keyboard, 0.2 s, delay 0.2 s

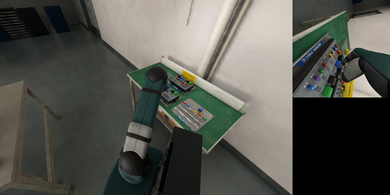R 194 706 786, 61 75 25, -39 1 92, 10, tips 15 29 125, 15 65 126, 6 43 74. Base. Head -68 46. Camera 1618, 0 72 69, 100 0 0

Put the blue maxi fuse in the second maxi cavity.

> d1 x1 B 54 -2 -5.6
